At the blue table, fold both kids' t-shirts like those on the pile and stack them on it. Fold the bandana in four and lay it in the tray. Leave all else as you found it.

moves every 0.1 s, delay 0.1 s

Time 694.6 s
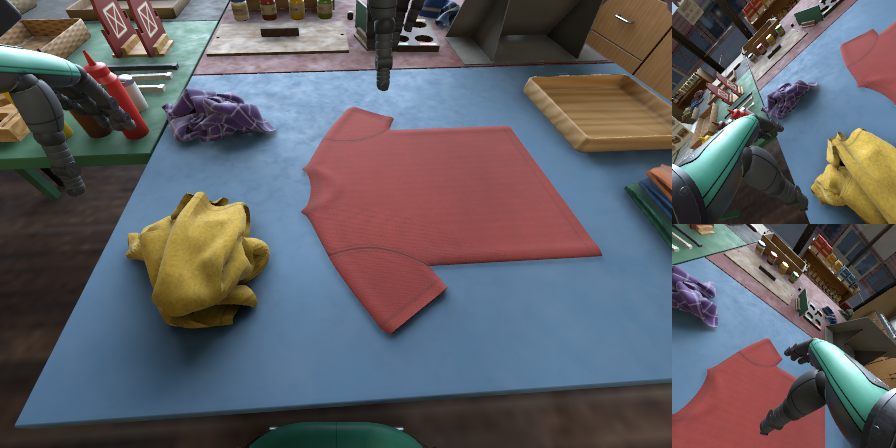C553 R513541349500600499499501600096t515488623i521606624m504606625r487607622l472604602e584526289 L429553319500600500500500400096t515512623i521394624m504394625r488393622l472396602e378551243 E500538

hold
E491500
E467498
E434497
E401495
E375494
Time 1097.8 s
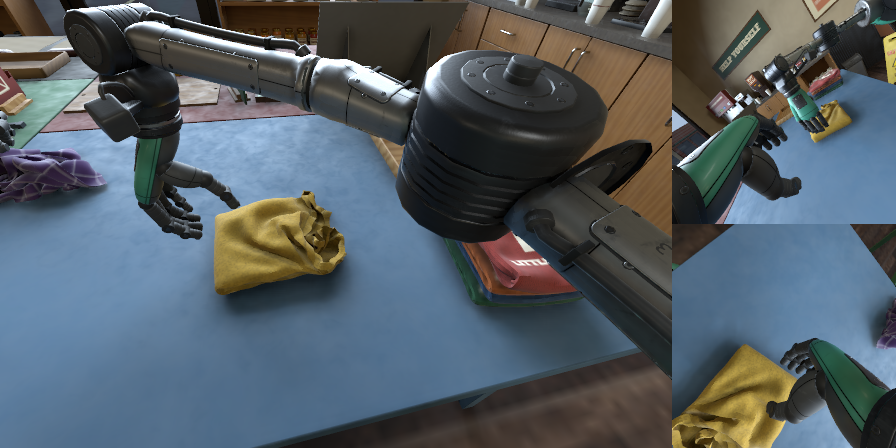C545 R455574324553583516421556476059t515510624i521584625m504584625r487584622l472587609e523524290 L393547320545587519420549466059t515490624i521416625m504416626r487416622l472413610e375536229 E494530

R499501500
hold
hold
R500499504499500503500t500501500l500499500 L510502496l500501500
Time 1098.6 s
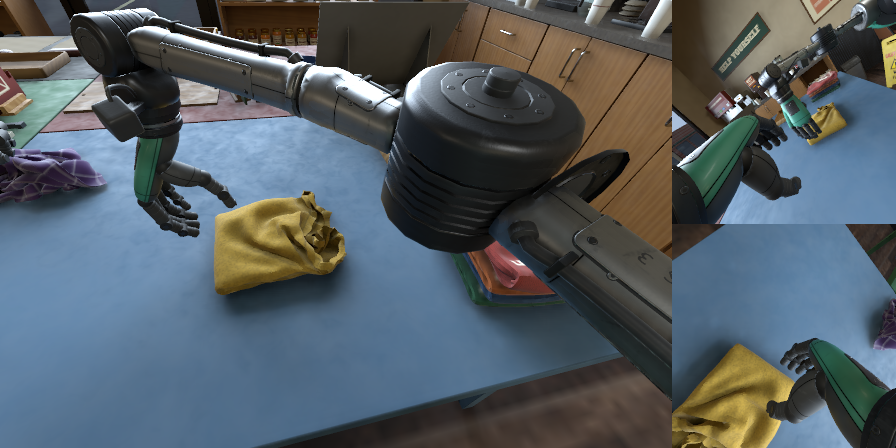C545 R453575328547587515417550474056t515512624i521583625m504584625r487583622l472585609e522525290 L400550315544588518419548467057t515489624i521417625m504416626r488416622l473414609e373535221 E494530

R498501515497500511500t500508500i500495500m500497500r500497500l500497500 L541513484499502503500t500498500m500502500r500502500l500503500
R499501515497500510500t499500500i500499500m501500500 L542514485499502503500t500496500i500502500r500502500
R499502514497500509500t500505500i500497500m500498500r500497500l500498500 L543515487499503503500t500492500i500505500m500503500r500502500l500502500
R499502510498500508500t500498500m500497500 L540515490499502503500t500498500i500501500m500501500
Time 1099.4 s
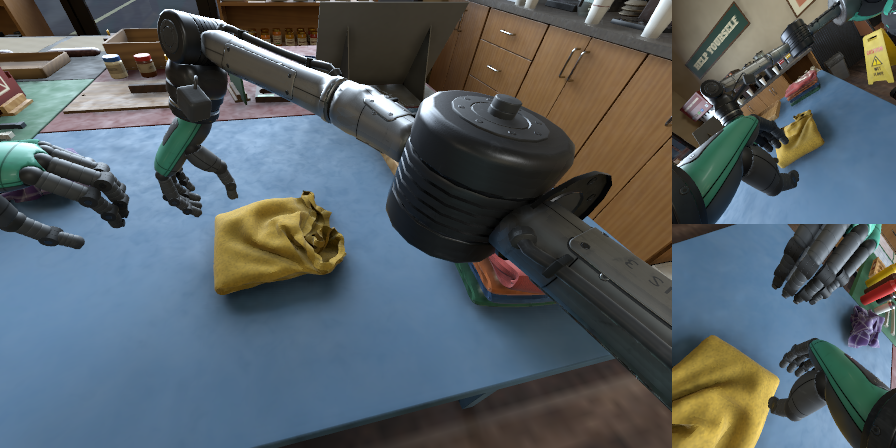C545 R451576337528596508409529471048t515516624i521578625m504579625r488579622l472581609e524529291 L431562307538592513413540470044t515481624i521423625m504421626r487420622l473419609e373534216 E494530

R500503501t500501500r500499500 L535519502499501503500t500501500i500501500l500501500
R500504500 L534520502500501503500e503508518
R500505500500500501500 L533520502500501503500m500501500r500501500l500501500e503507518
R501504500e504499502 L530517502500501503500t500499500l500501500
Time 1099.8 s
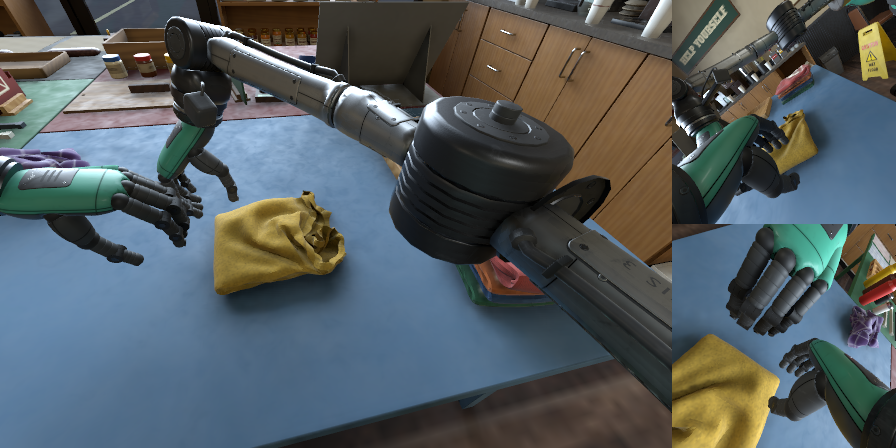C545 R451578337526596508408527471046t515516624i521578625m504578625r488578622l472580609e525530292 L446571308533594510411535471047t515484624i521423625m504422626r487422622l472420609e374538223 E494530

R501504500t500501500i500499500 L527516502
R500502500m500499500 L521512502500500502500
R500502500 L514510501
L507504501
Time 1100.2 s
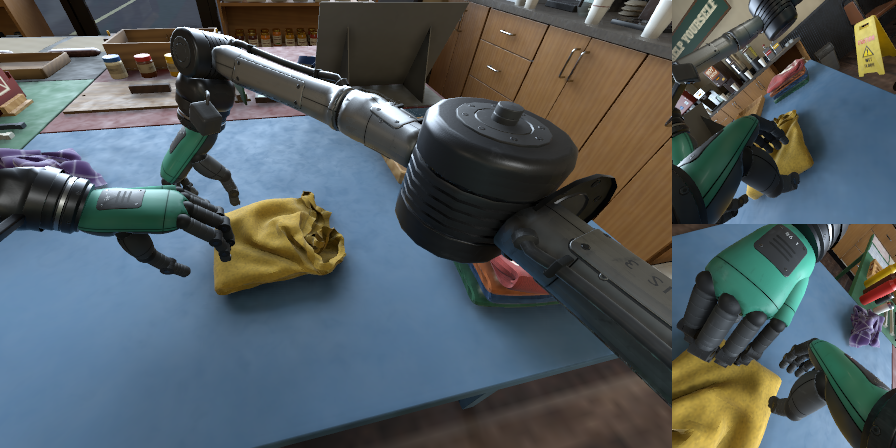C545 R451580337525596508408526471045t515517624i521577625m504578625r488578622l472580609e526530292 L457578309530595509409531472046t515484624i521423625m504423626r487422622l472420609e375542230 E494530

R500500499
hold
L500500499
R500500500
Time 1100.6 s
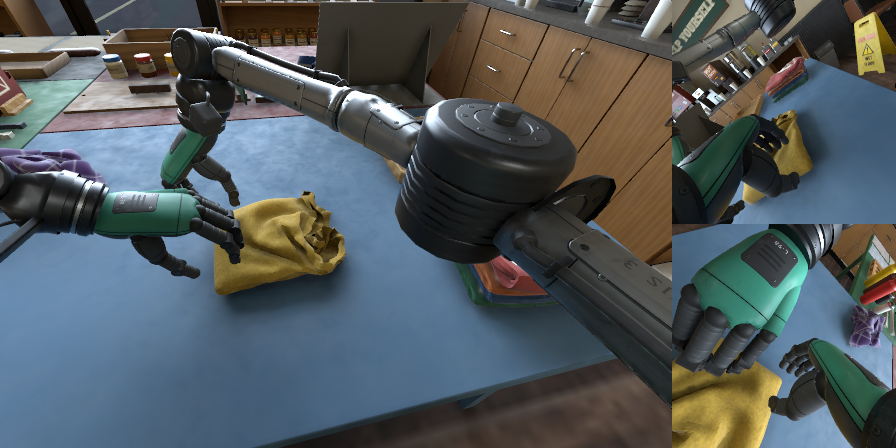C545 R451580337525596508408526471045t515517624i521577625m504577625r488578622l472580609e526531292 L459579310530595510409531472046t515483624i521423625m504423626r487422622l472420609e376542231 E494530

R500503500 L501503500
R500507500 L501507500
R501511500 L501510500
R501513501 L501512500
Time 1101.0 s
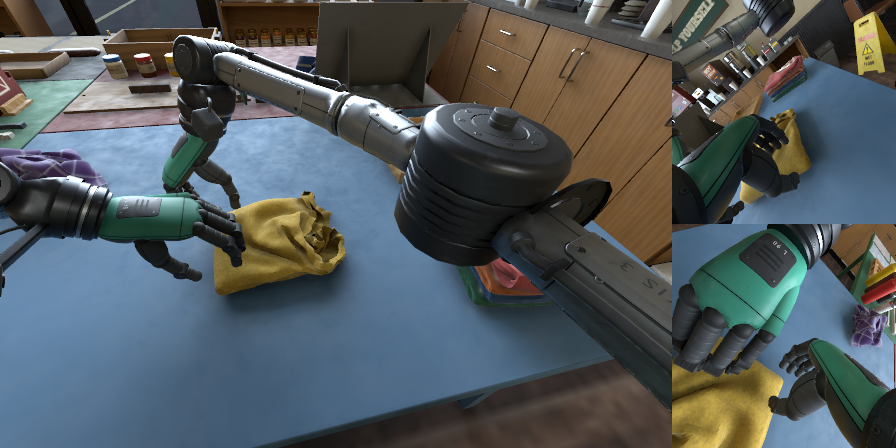C545 R451582337525596508408526471045t515517624i521577625m504577625r488578622l472580609e526531292 L459581310530595510409531472046t515483624i521423625m504423626r487422622l472420609e376543231 E494530

R500513501 L501514500
R500513500 L501513500
R500511499 L501511500
R500507500500500501500 L500508500
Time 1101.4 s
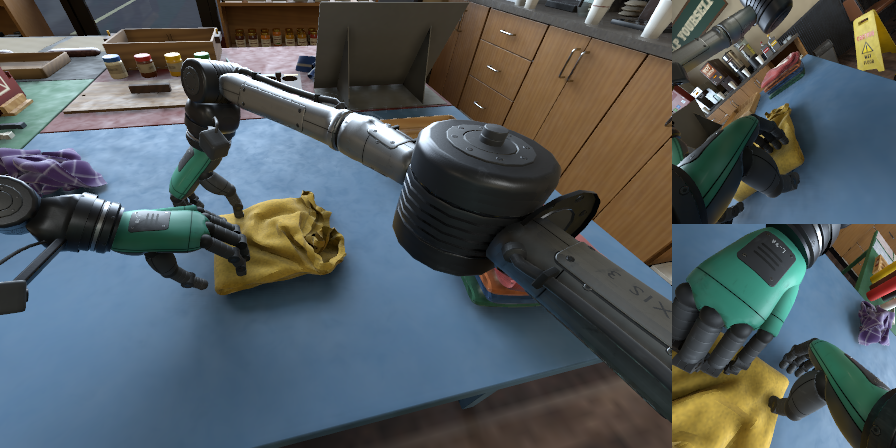C545 R451588337525596508408526471045t515517624i521577625m504577625r488578622l472580609e526534292 L459587310530595510409531472046t515483624i521423625m504423626r487422622l472420609e376544232 E494530

R500504500 L500504500
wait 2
Ri500501500
R501501501t500503500i500498500m500497500r500497500l500497500 Lt500499501i500503500m500503500r500503500l500503500
Rt500505500m500499500r500493500l500493500 L501502500t500497500i500502500m500501500r500506500l500506500
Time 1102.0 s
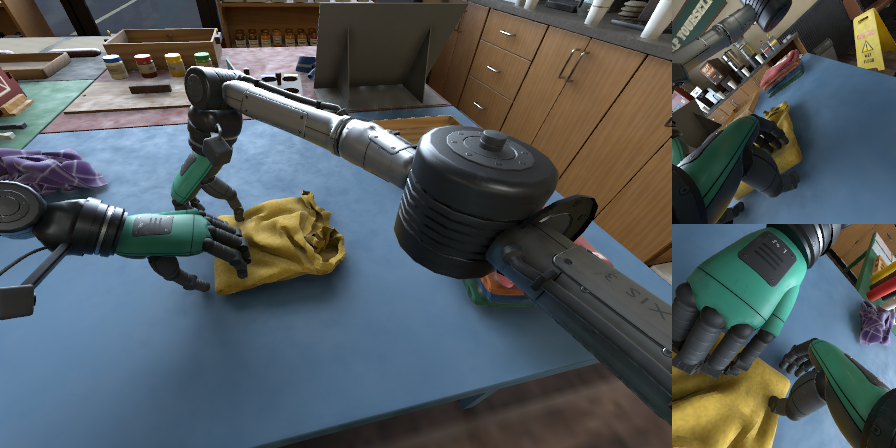C545 R451589337524597508408525471044t515517625i521576625m504577625r488578622l472580609e526536293 L459588310529595510409531472045t515483624i521423625m504423626r487422622l472420609e376545232 E494530

R502502501t500511498i500495499m500497499 Lt500492499i500505499m500503499r500506500l500506500
Rt501517497i500491499m500496499r500495500l500495500 L502503500t501485497i500508499m500504499r500505500l500505500
R502501501m500495499r500497500l500497500 L502502500t501486498m500505499r500503500
R502500500t501514497i500492499m500495499r500497500l500497500 L502500500t501486497i500508499m500505499r500503500l500503500
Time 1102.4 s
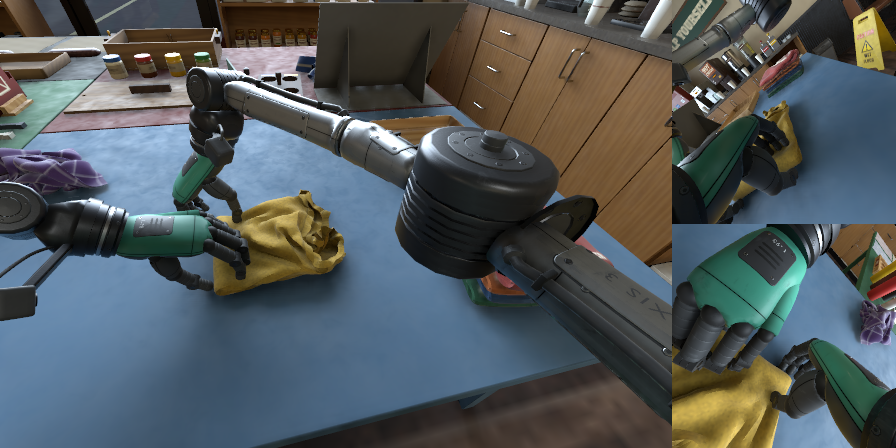C545 R451590338524597508408525471031t515526623i521571624m504573625r488571622l472573609e527536293 L460589310529595510409531472033t516475623i521428625m504426625r487429622l472427609e376545232 E494530

R501500500t501512497i500492499m500494500r500495500l500495500 Lt501488497i500508499m500506499r500504500l500504500
R501501500t501510497i500493499m500494500r500495500l500495500 L501500500t500490497i500508498m500506499r500505500l500505500
Rt501508498i499493499m500495500r500495500l500495500 Lt500493498m500506499r500505500l500505500
R501501500t500507498i499493498m500495499r500496500l500495500 L501501500t500494499i499506499m500505500r500504500l500504500
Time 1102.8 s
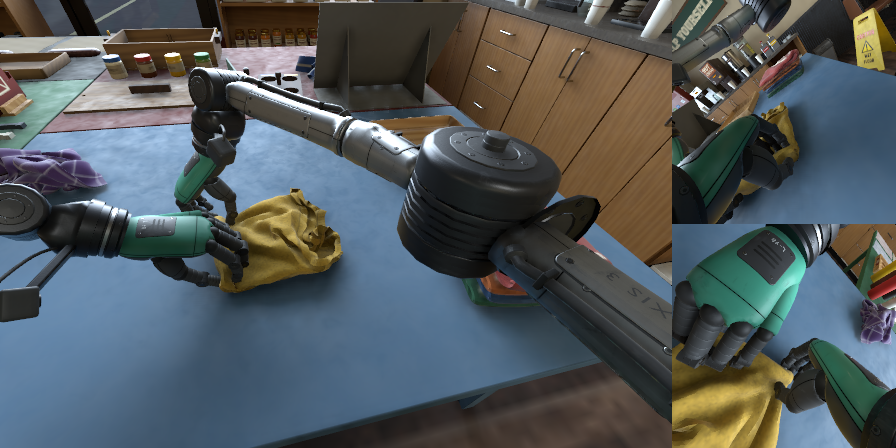C545 R452590338524597508408526471010t516539621i521563624m504566624r488565622l472567609e527536293 L460589310529595510409531472010t516460620i521437624m504434624r487434622l472432609e376545232 E494530

R501500500t500508498r500496500 L502500500r500503500l500503500
R502501500i500493498m500496499r500497500l500497500 L502500500t501494499i499506499m500503500r500503500l500502500
Rt501509497r500497500 Lt501493498i500507498m500504499r500503500l500503500
R501501501i500492498l500498500 L501501501i500507498m500504499r500503500
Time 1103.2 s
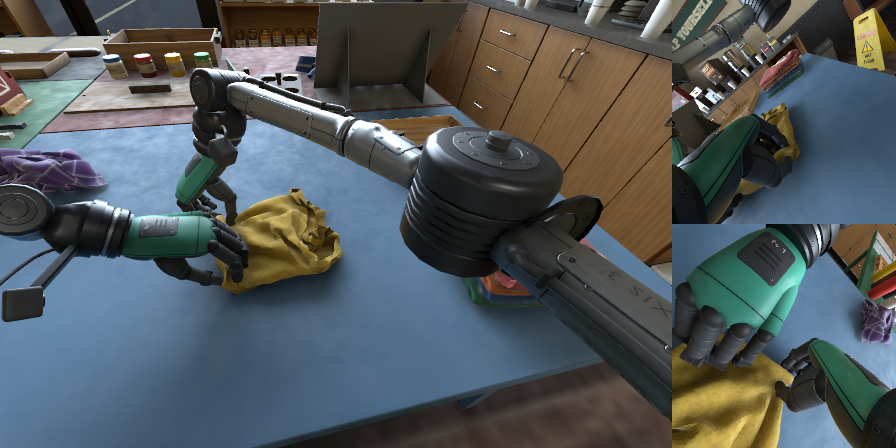C545 R452590338524597508408526471007t516540621i520562624m504563624r488561622l472563609e528536293 L461589310530595510409531472007t516459621i520438624m504436624r487437622l472436609e376546233 E494530

R501501501m500497500 Lt501492497i500508498m500504499r500503500l500503500
Rr500499500 Lm500504499
Rt501509497i500492498l500499500 Lm500504499
Rt501510497i500491498m500496499r500499500 Lt501491497i500508498m500504499r500502500l501501500
Rr500499500l500498500 Lm500504499
Rr500498500 Ll500501500
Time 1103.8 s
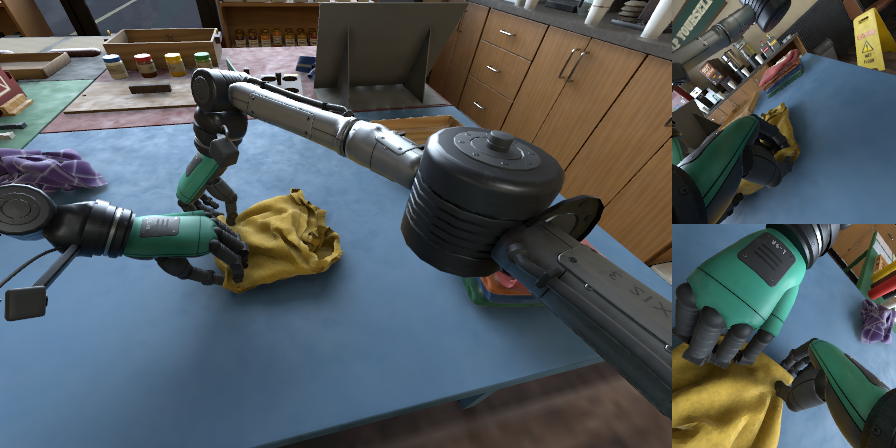C545 R452590338524597508408526471006t516540622i521561625m504561624r488559622l472561609e528536293 L461589310530595510409531472006t516459621i521439625m504438624r487441622l472439609e377546233 E494530

Rt501511496i499490497m500496499 Lt501490497i500509498m500505499r500502499l500501500
Rl501499500 Ll500501500
Rr500499500 Lt501489496i499509497r500502499l500502500
Rt501512496i500490497m501496499l500499500 Lt501488496i499510497m501506499r500503500l500502500
Lm501506498
R502501501i500489497r500499500l500499500 L501500500l500501500
R504497502499500501500m500495498 L503497501499500502500t501487495i500511496r500503499l500501500
